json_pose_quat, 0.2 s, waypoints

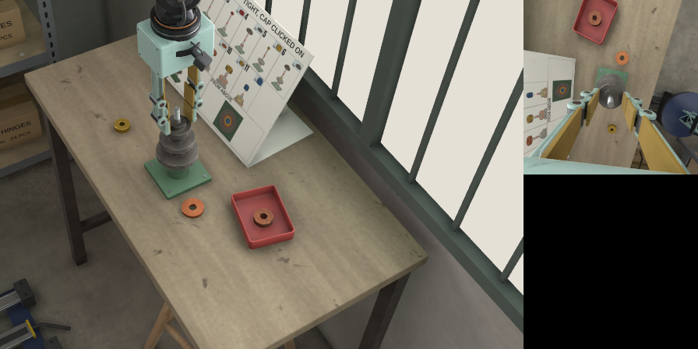R 833 -259 189, 0 0 -100, -100 -7 0, 50. Camera 309 -1225 1379, 39 49 -78, 84 -54 7
{"arm": {"position": [0.833, -0.259, 0.189], "rotation": [0.001, 0.732, -0.681, -0.001], "gripper": 0.050}}

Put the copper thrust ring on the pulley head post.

{"arm": {"position": [0.833, -0.264, 0.200], "rotation": [0.000, 0.732, -0.681, 0.000], "gripper": 0.068}}
